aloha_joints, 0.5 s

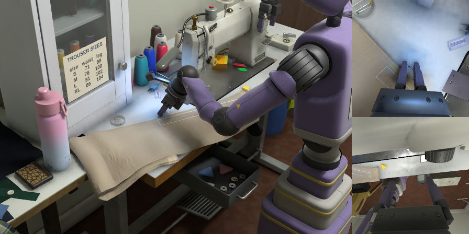R joints 98 58 -76 92 -89 105 -146, 397 -253 305, 0 0 -100, 0 -100 0, 68. L joints 40 29 -29 88 20 -83 41, 480 215 129, 46 14 -88, 30 -96 0, 14. Torso joints 286. Camera -397 1188 1020, 53 -63 -57, -76 -65 2
[0.702, 0.501, -0.502, 1.531, 0.358, -1.441, 0.708, 0.20, 1.715, 1.006, -1.324, 1.602, -1.555, 1.831, -2.541, 1.00, 0.286]

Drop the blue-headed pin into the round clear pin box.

[0.692, 0.500, -0.505, 1.535, 0.348, -1.431, 0.714, 0.15, 1.715, 1.005, -1.324, 1.600, -1.555, 1.830, -2.543, 1.00, 0.286]
